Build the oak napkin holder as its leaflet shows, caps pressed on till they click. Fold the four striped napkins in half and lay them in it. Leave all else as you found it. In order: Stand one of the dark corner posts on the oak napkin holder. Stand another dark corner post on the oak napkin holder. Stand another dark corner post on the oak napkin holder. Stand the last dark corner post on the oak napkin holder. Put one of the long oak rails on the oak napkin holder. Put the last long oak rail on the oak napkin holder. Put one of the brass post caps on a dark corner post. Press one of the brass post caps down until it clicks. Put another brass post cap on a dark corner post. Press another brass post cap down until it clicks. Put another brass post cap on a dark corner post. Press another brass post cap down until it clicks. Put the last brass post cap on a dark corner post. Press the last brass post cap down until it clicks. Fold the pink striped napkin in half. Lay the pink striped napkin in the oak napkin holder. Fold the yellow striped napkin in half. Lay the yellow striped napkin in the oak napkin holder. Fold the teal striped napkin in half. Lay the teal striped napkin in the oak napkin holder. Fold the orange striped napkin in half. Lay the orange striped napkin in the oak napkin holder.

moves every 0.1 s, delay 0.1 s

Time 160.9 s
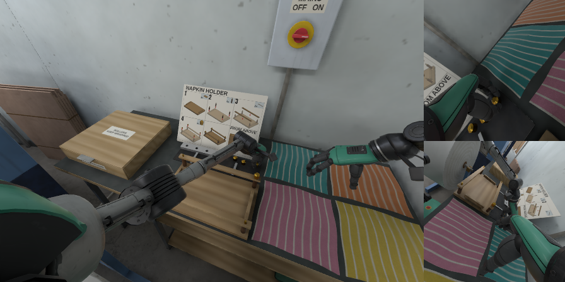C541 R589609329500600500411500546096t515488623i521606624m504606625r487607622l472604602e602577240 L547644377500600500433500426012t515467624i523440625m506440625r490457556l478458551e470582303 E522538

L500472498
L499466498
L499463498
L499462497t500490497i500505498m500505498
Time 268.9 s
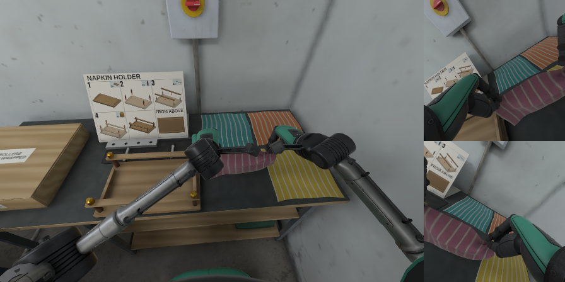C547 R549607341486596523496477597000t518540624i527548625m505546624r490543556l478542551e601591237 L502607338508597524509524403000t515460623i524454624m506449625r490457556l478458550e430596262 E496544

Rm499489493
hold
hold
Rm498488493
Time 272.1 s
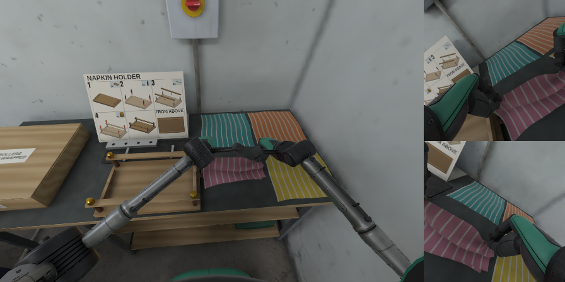C547 R545632350486599508495491599000t519540624i527549625m506547625r490543556l478542551e592596246 L498626347509599510507509401000t515460623i524454624m506449625r490457556l478458550e431596263 E496544

R500510512499500499500 L499510512499500500500
R499510512498499500500 L500509512
R499511512 L500508511499500499500
R499509511499500500500 L499508510499500500500
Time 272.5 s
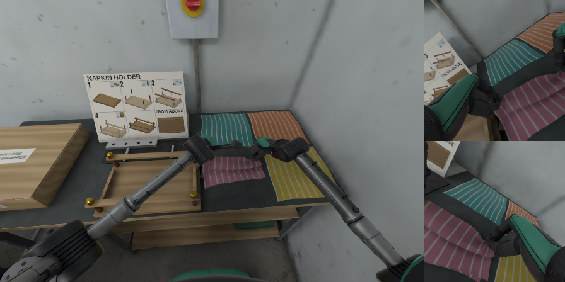C547 R545637355487599506494493600000t519540624i527549625m506546625r490543556l478542551e590596251 L498630351509599508507507401000t515460623i524454624m506449625r490457556l478458550e432595266 E496544

R500507508 L499507508499500500500
R499505506499500500500 L499505506499500500500
R500504504 L500503504
R500502503 L500501502
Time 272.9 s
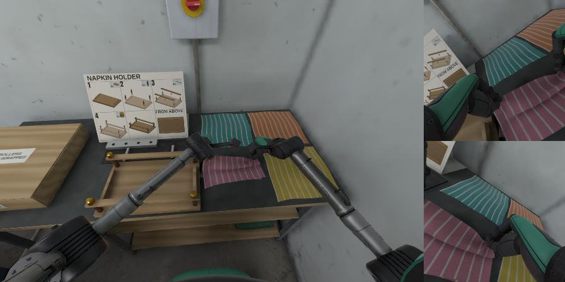C547 R545640359487599504494495600000t519540624i527549625m506546625r490543556l478542551e587596255 L497633355509599506507505400000t515460623i524454624m506449625r490457556l478458550e434594267 E496544

hold
hold
hold
L500500500
hold
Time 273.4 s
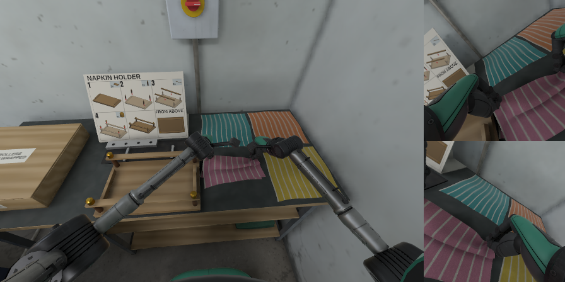C547 R545641359487599504494495600000t519540624i527549625m506546625r490543556l478542551e587596255 L497634356509599506507505400000t515460623i524454624m506449625r490457556l478458550e434594268 E496544

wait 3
Rt500525489i493488495m499491494r500500501 Lt501493497i498503499m500502498l500500501
Rt498508496i496502500m500505499r500498504l501499502 L500500501t501504500i501492502m501492500r500502504
Rt497486500i497519501m501523501r500496505l501498506 Lt500518501i502477502m501480501r500504505l501502505
R500500501t497476500i499526500m502528501r500498508l501498507 Lt500524502i501474502m500477501r500502509l501503508
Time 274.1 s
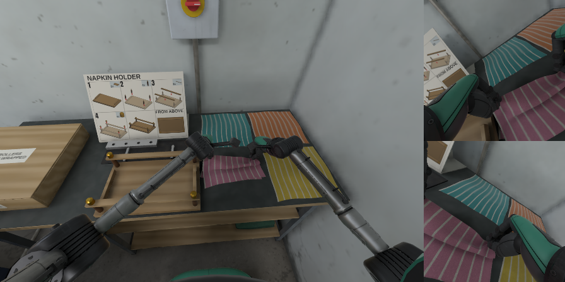C547 R545641359487599504494495600000t518541624i525550626m505549624r490542558l479541552e587596255 L497634356509599506507505400000t514461623i524452625m506445624r490458558l478458551e434594268 E496544

Rt498473501i499526498m501527501r500499506 Li500477500m500482500
Rt499485500i499515498m500513500r500500504l500500504 Lt500510500i499486498m500491500r500500504
Ri499505500r500500502l500500502 Lr500500502
Li499497499l500500501
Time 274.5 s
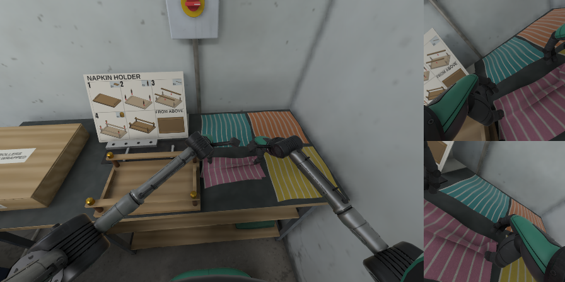C547 R545641360487599504494495600046t515516624i524577625m506577625r490540565l479539559e587596255 L497634356509599506507505400043t515483624i524425626m506424625r490460565l478461559e434594268 E496544

hold
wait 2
R500500501 L499500501
L499500502
R500500502 L500500502
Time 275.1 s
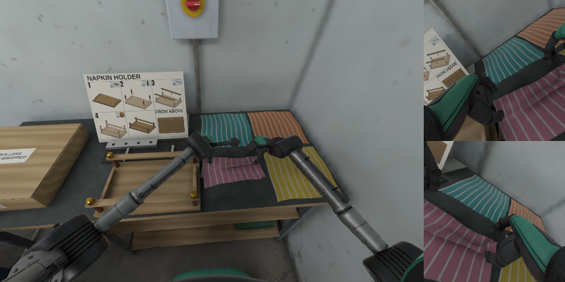C547 R545641360487599504494495600046t515516624i524577626m506577625r490540566l479539560e587596256 L497634356509599506507505400045t515483624i523423625m507423625r490460566l478461559e434594268 E496544

R499500502 L500500502
R499500503 L500501502
L500501502
R500499502 L500500502
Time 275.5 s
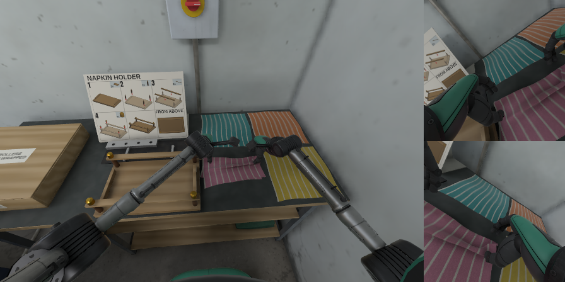C547 R544641361487599504494495600046t515516624i524577626m506577625r490540566l479539560e586596256 L497634357509599506507505400045t515483624i523423625m507423625r490460566l478461559e435594268 E496544

R500496502 L500498502
R500492503 L500495502
R500487502 L500492500
R500484500 L500490495
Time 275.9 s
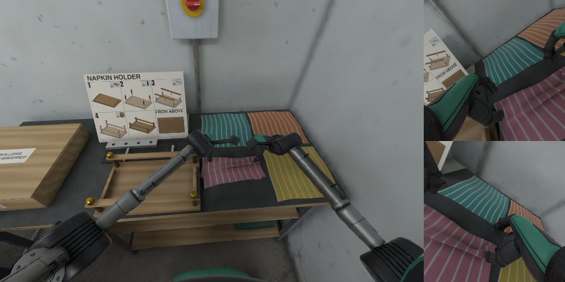C547 R544639362487599504494495600046t515516624i524577626m506577625r490540566l479539560e586596257 L497633358509599506507505400045t515483624i523423625m507423625r490460566l478461559e435593269 E496544

R501484495 L500492487499500500500
R503487487499500500500 L501496477498501500500
R505492479498500500500 L501500469497501500500
R506495473498500500500 L502501466e489507486
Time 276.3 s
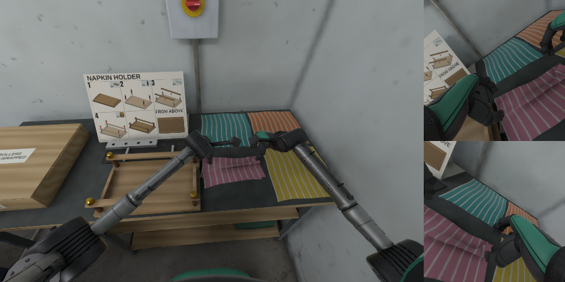C547 R545634358487599503494496600046t515516624i524577626m506577625r490540566l479539560e588595256 L498631351509599504507504400045t515483624i523423625m507423625r490460566l478461559e433594267 E496544

R506499471497500500500 L501503468498500501500
R506502471497499500500 L502506471498500501500
R506506475 L501510476498500500500
R504510480 L501513482
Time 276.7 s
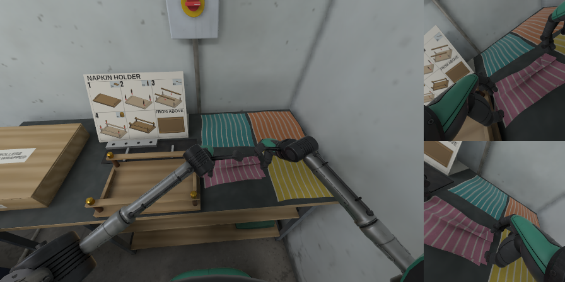C547 R547633348487599501494498600046t515516624i524577626m506577625r490540566l479539560e594595248 L498632340509600502507502400045t515483624i523423625m507423625r490460566l478461559e429597261 E496544

R502512485 L501515486
R501513488 L501514489
R501512490 L501512491
R502509493 L501509493
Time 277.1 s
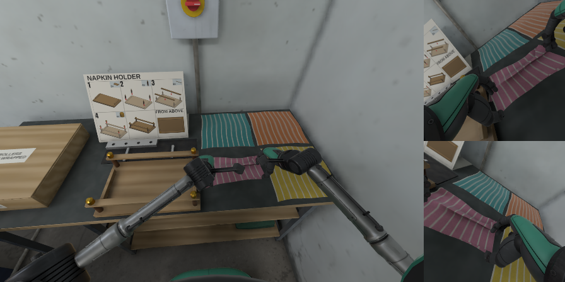C547 R549638341487599500493499600046t515516624i524577626m506577625r490540566l479539560e596594241 L498638333509600501507501400045t515483624i523423625m507423625r490460566l478461559e428599256 E496544

R501505495 L500506495
hold
L500500500
hold
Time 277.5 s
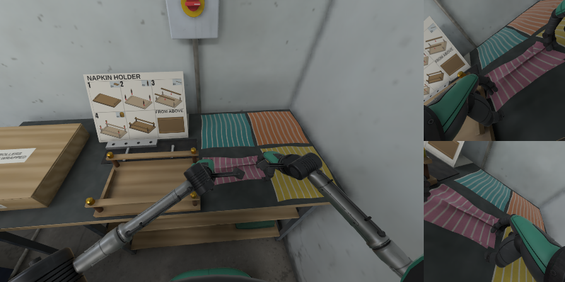C547 R549640339487599500493499600046t515516624i524577626m506577625r490540566l479539560e596594239 L498640331509600501507501400045t515483624i523423625m507423625r490460566l478461559e427600254 E496544

R500500500
hold
R500500500
R500501500 L500500500
R500502499 L500502499
R500505498 L500505498
R501507497 L501508496
R501508497 L501508496
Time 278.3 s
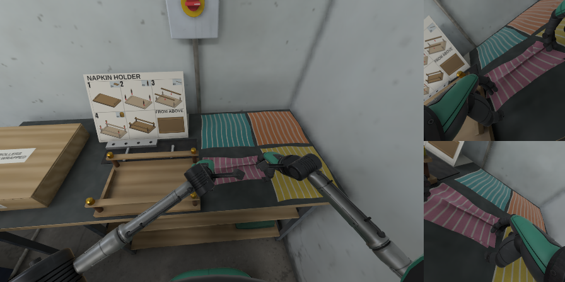C547 R549641339487599500493499600046t515516624i524577626m506577625r490540566l479539560e596594238 L499641331509600501507501400045t515483624i523423625m507423625r490460566l478461559e428600254 E496544

R501507498e502499500 L500508496
R500506499 L499507498
R500505500500500499500 L499506499
R500504500 L500504500
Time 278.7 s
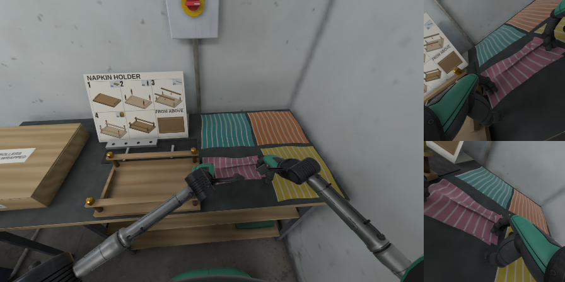C547 R549644338487599500493499600046t515516624i524577626m506577625r490540566l479539560e597594238 L499645329509600501506501400045t515483624i523423625m507423625r490460566l478461559e428601252 E496544

R500503500 L500503500
hold
Rm500500501
hold
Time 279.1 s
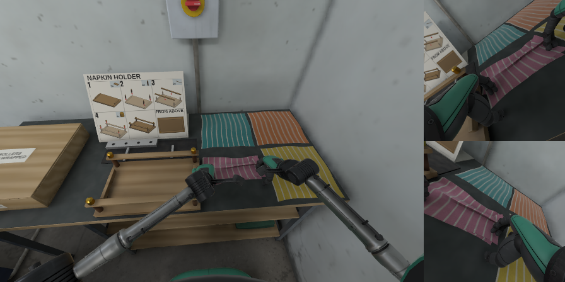C547 R549645338487599500493499600046t515516624i524577626m506577625r490540566l479539560e596594238 L499646330509600502506501400045t515483624i523423625m507423625r490460566l478461559e428601252 E496544

hold
R500502499
Rt500505500i500494500m500495500 L500501499t500495500i500504500m500505500
R500502497 L500501498
R500502496i500494500 L501501496500500500500t500495500i500504500
R500502495t500504500i500494500m500495500 L501501496t500496500i500504500m500505500
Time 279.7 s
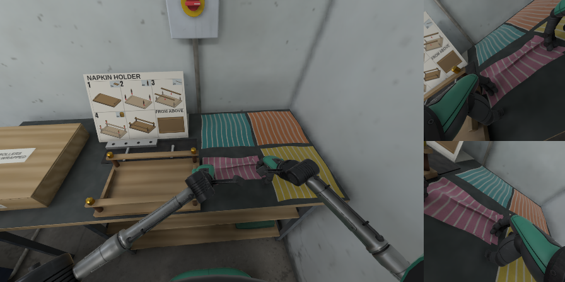C547 R549645338487599500493499600039t515519624i524572626m506575625r490540566l479539560e596594237 L499646329509600502506501400039t515480624i523426625m507426625r490460566l478461559e428601252 E496544

R500502495i500494500m500495500 L500501496t500496500i500504500
R501502495t500503500i500494500 L500501496i500504500m500505500
R501502495t500503501i500493500m500495500 L500501496t500496500i500504500m500505500
R501502495t500503501i500494500m500494500 L500501496t500496500i500504500m500505500
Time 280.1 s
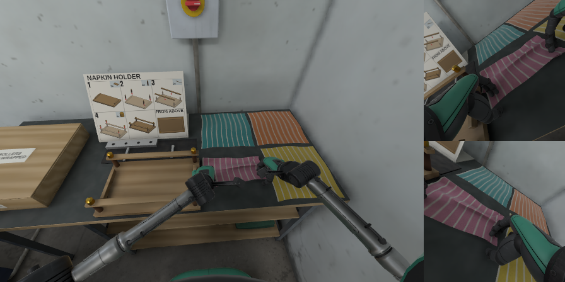C547 R549645336487599501493499600030t515523624i524565626m507573626r490540566l479539560e597594236 L499646328509600502507502400030t515475624i523431625m507429625r490460566l478461559e427601251 E496544

R501502495t500504500i500493499m500499499 L500502495i500504500m499505500
R500503495t500506499i500493499m500500499 L500502495t500496500i500504500m499506500
R500503495t500506500i500494500 L500502495t500496500i500504500
R500502495t500505500i500495500 L500502495t500496500i500504500m500506499
